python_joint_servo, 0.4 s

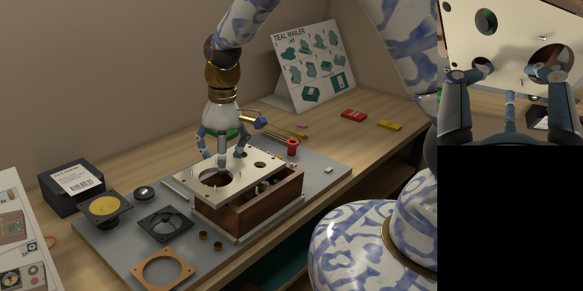R joints -15 31 -13 108 11 42 -81, 504 34 133, 0 0 -100, 24 97 0, 56, tips 0 -38 146, 30 17 146, -31 18 146. Torso joints 592. Base. Camera -30 545 584, 64 -60 -49, -68 -73 0
arm.servo_j([-0.260, 0.547, -0.233, 1.884, 0.184, 0.729, -1.409])
arm.gripper.move(0.056)
arm.move_thumb(0.000, -0.038, 0.146)
arm.move_index(0.030, 0.017, 0.146)
arm.move_middle(-0.031, 0.018, 0.146)
torso.move(0.592)
base.move(0.000, 0.000, 0.000)

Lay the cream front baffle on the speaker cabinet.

arm.servo_j([-0.247, 0.539, -0.233, 1.896, 0.184, 0.728, -1.423])
arm.gripper.move(0.042)
arm.move_thumb(0.000, -0.018, 0.140)
arm.move_index(0.003, 0.002, 0.133)
arm.move_middle(-0.004, 0.004, 0.135)
